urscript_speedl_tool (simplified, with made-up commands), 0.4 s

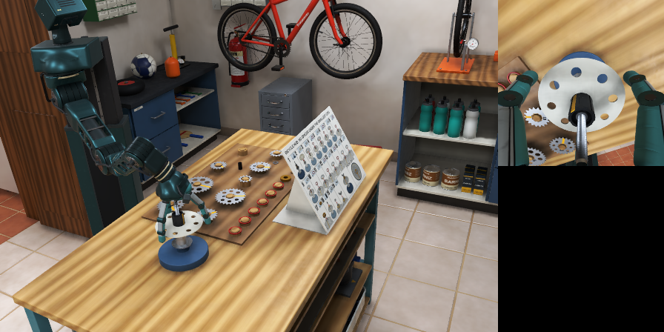R -251 729 1125, 1 100 -1, -100 1 -3, 146, tips 0 -82 153, 70 40 153, -70 40 153. Base. Camera 849, -3 45 89, 100 7 0

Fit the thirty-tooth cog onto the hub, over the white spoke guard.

speedl(in_tool([0.000, -0.001, -0.047, -0.02, -0.01, -0.02]), a=5)
rq_move(15)
set_thumb([0.000, 0.012, 0.000])
set_index([-0.005, -0.003, 0.000])
set_middle([0.010, -0.005, 0.000])
set_base([0.000, 0.000, 0.000])
